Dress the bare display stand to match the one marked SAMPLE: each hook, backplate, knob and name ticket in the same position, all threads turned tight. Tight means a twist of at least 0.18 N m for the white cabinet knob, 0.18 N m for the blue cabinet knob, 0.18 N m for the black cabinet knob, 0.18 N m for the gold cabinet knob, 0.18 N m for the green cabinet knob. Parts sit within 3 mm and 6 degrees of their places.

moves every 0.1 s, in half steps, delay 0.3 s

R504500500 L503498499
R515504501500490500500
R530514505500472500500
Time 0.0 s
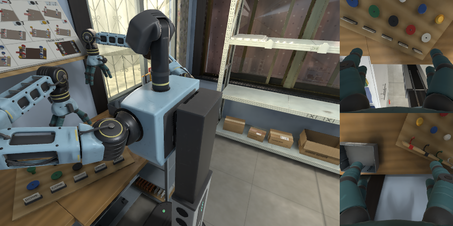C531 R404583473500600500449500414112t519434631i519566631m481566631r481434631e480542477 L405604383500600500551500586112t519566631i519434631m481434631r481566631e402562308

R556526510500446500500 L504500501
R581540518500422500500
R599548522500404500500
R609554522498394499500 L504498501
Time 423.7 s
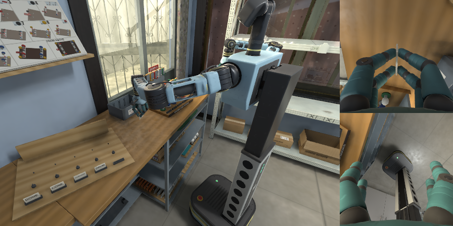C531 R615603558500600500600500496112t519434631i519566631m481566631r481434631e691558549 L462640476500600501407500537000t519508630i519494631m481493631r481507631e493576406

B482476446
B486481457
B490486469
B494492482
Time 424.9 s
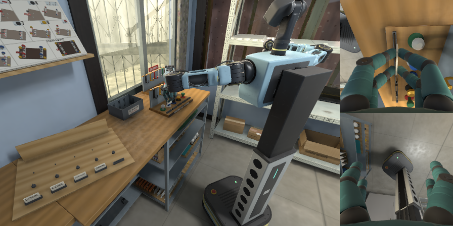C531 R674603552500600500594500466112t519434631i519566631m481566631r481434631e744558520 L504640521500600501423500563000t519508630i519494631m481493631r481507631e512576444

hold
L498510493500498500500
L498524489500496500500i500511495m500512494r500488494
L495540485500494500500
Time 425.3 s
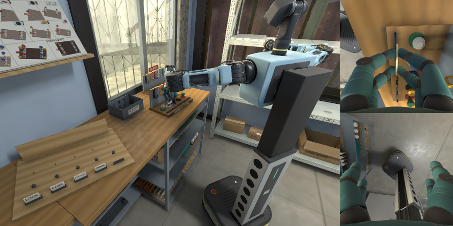C531 R675603552500600500594500466112t519434631i519566631m481566631r481434631e744558520 L505639520500600501423499563000t519508630i519494631m481493631r481507631e512576444

L495550485500492500500
L496550488
L496540492500496500500
L500524496
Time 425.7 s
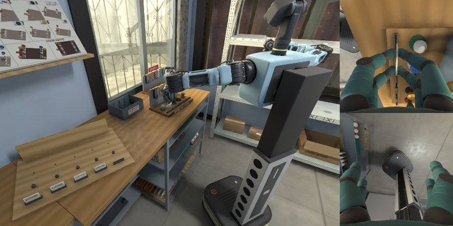C531 R675603552500600500594500466112t519434631i519566631m481566631r481434631e744558520 L504643519500600500421500562000t519508630i519494631m481493631r481507631e512577443

hold
hold
hold
L501504498
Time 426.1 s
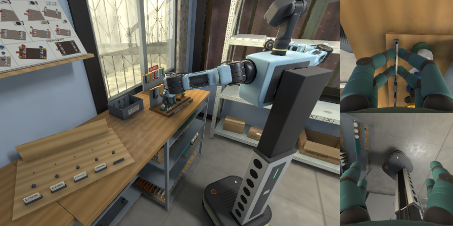C531 R675603552500600500594500466112t519434631i519566631m481566631r481434631e744558520 L503651518500600500420500559000t519508630i519494631m481493631r481507631e513579443

L501512498
L501516498
L501518498
L501516496
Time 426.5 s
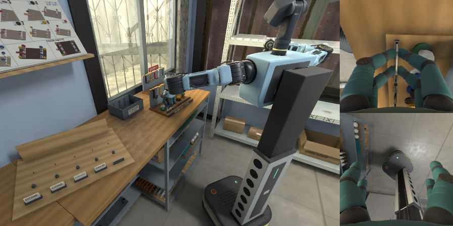C531 R675603552500600500594500466112t519434631i519566631m481566631r481434631e744558520 L503652518500600500420500559000t519508630i519494631m481493631r481507631e513579443

L501516496
hold
hold
L501500498
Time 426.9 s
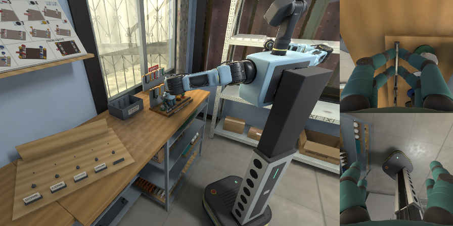C531 R675603552500600500594500466112t519434631i519566631m481566631r481434631e744558520 L503655518500600500420500559000t519508630i519494631m481493631r481507631e513580444

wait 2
Lt500496499i500505498m500506497r500494497
Lt500501500i500501500m500499500r500499500
Lt500502500i500498500m500498500r500502500
Lt500504500i500496500m500496500r500504500
Lt500506500i500492500m500494500r500507500
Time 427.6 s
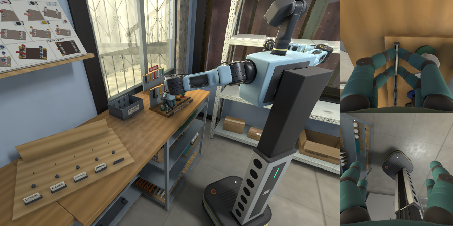C531 R675603552500600500594500466112t519434631i519566631m481566631r481434631e744558520 L503656518500600500420500559000t519508630i519494631m481493631r481507631e513581444

Lm500494500
hold
hold
hold
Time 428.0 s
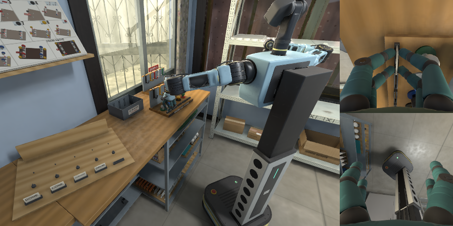C531 R675603552500600500594500466112t519434631i519566631m481566631r481434631e744558520 L503656518500600500420500559007t519512631i519490631m481489631r481511631e513581444

hold
L501480498
L499458497
L494432493500506500500
L482420485498518499500
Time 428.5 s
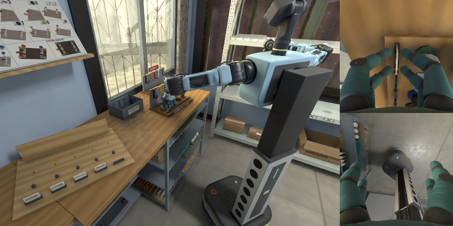C531 R675603552500600500594500466112t519434631i519566631m481566631r481434631e744558520 L503656518500600500420500559015t519516631i519485631m481485631r481515631e513581444

L456434469498542499500
L428462452498564499500
L414486440500576500500
L414498440500578500500
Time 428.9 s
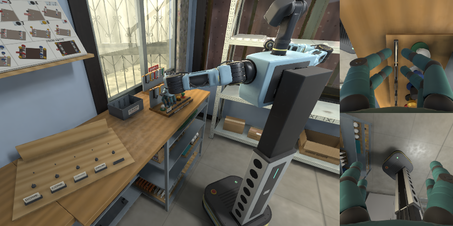C531 R675603552500600500594500466112t519434631i519566631m481566631r481434631e744558520 L502646517500600500422500563015t519516631i519485631m481485631r481515631e512577442

L428502447500568500500
L445502460499552502500
L469500475499530502500
hold
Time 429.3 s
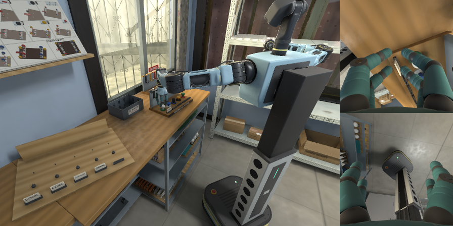C531 R675603552500600500594500466112t519434631i519566631m481566631r481434631e744558520 L488642508500600500455500589015t519516631i519485631m481485631r481515631e511574435

hold
hold
hold
B499505503
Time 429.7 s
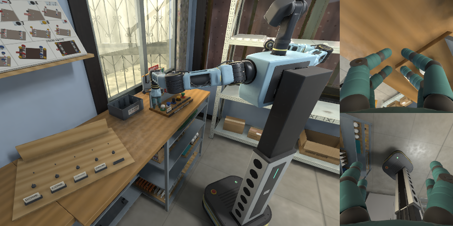C531 R675603552500600500594500466112t519434631i519566631m481566631r481434631e744558520 L481642502500600499477501597015t519516631i519485631m481485631r481515631e511573433

B498513507
B496521513
B495530518
B493538523
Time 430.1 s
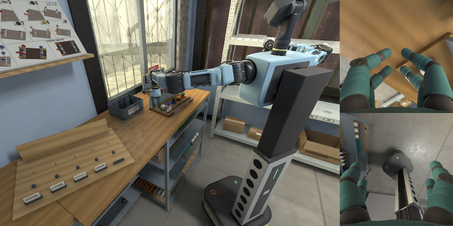C531 R674604552499600500594500466112t519434631i519566631m481566631r481434631e743558520 L480642501500600499477501597015t519516631i519485631m481485631r481515631e510573433

B492545526
B491551530
B489556533
B488559536
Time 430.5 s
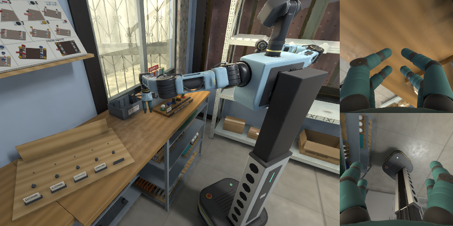C531 R655603545500600500596500472112t519434631i519566631m481566631r481434631e729558518 L464642483500600499471501596015t519516631i519485631m481485631r481515631e501573419

B488561537
B488562537
B488562537
B488561537
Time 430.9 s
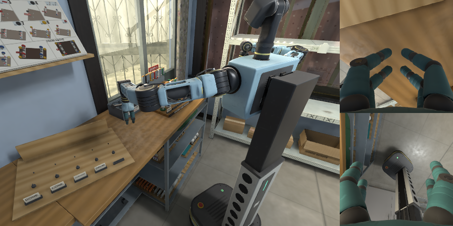C531 R624603531500600500598500482112t519434631i519566631m481566631r481434631e701558512 L441642451500600499461501592015t519516631i519485631m481485631r481515631e484573391

B489558535
B490554532
B491548529
B492542525
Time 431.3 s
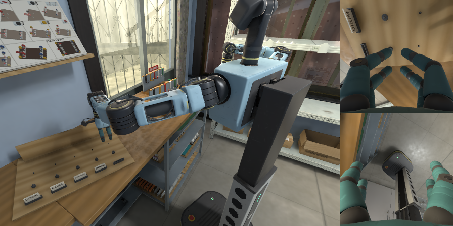C531 R591603513500600500600500493112t519434631i519566631m481566631r481434631e670558503 L418642412500600499451501587015t519516631i519485631m481485631r481515631e468573358

B493535521
B495527516
B497518511
B499509505
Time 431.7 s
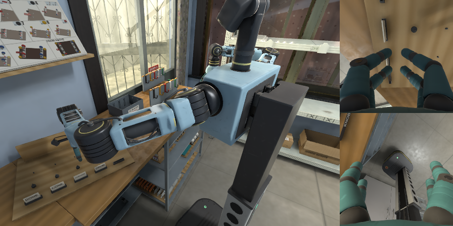C531 R568603496500600500600500501112t519434631i519566631m481566631r481434631e647558493 L405642381500600500444501583015t519516631i519485631m481485631r481515631e458573331

hold
hold
hold
hold
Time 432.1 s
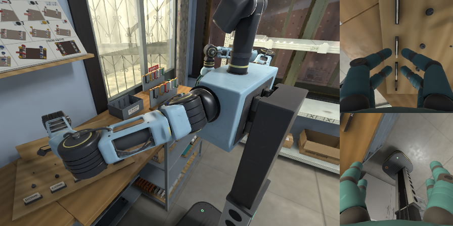C531 R561603491500600500600500504112t519434631i519566631m481566631r481434631e638558488 L401642371500600500442501581015t519516631i519485631m481485631r481515631e455573319

hold
hold
hold
hold
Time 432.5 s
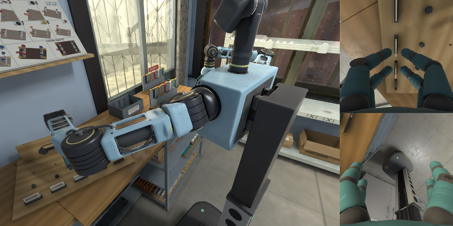C531 R562603491500600500600500504112t519434631i519566631m481566631r481434631e638558488 L401642372500600499442501581015t519516631i519485631m481485631r481515631e455573320

L504502501
L504520500
L505544498
L504568500
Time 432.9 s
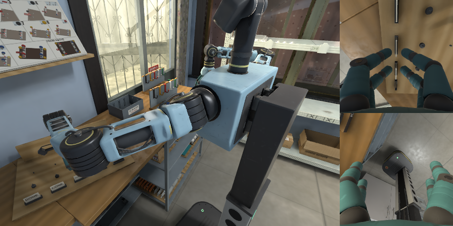C531 R562603491500600500600500504112t519434631i519566631m481566631r481434631e638558488 L401642372500600499442501581015t519516631i519485631m481485631r481515631e455573320

L504582500
L504574500502500501500
L504558500
L503532497
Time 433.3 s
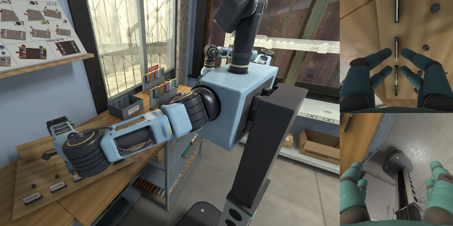C531 R562603491500600500600500504112t519434631i519566631m481566631r481434631e638558488 L401651372501600499442501581015t519516631i519485631m481485631r481515631e455575321

L503512499
hold
hold
hold
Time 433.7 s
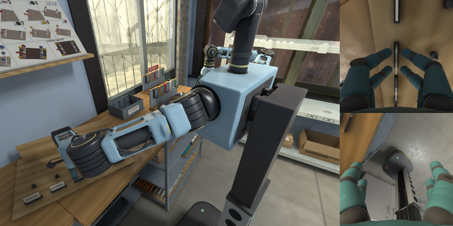C531 R562603491500600500600500504112t519434631i519566631m481566631r481434631e638558488 L402661372501600500442500581015t519516631i519485631m481485631r481515631e455579323

Lt500496500i500506500m500505500r500495500
hold
Lt500496500r500495500
Lt500496500i500506500m500505500r500495500
Lt500496500i500506500m500505500r500495500
Lt500496500m500505500r500495500
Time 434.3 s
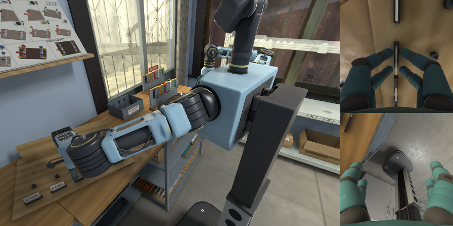C531 R562603491500600500600500504112t519434631i519566631m481566631r481434631e638558488 L402661372500600500442500581009t519513631i519488631m481487631r481512631e455580323

Lt500499500i500502499m500503500r500499500
Lt500497499i500506497m500505498r500494498
Lt500494497i500511494m500510495r500489495
Lt500492496i500514493m500513493r500486493
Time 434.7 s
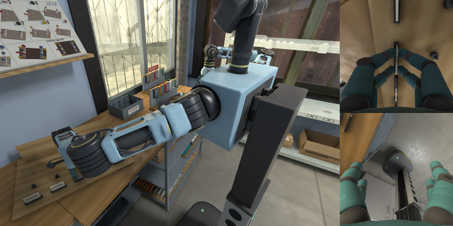C531 R562603491500600500600500504112t519434631i519566631m481566631r481434631e638558488 L402661372500600500442500581000t519509631i519493632m481492631r481508632e455580323

L503492499m500512494
L503478499
L503456499
L503436499
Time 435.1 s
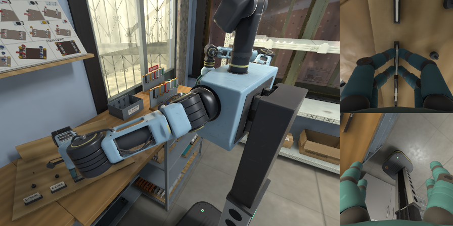C531 R562603491500600500600500504112t519434631i519566631m481566631r481434631e638558488 L402661372500600500442500581000t519508630i519494631m481493631r481507631e455580323

L505422508500488500500
L510416525500466500500
L517428547500442500500
L521452563500420500500
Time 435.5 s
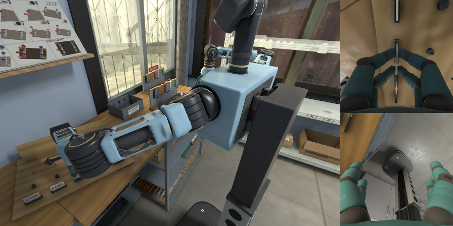C531 R562603491500600500600500504112t519434631i519566631m481566631r481434631e638558488 L402654372500600500442500581000t519508630i519494631m481493631r481507631e455577321

L524474573500410500500
L523488575500406500500
L522492566501416498500
L517494551501432498500
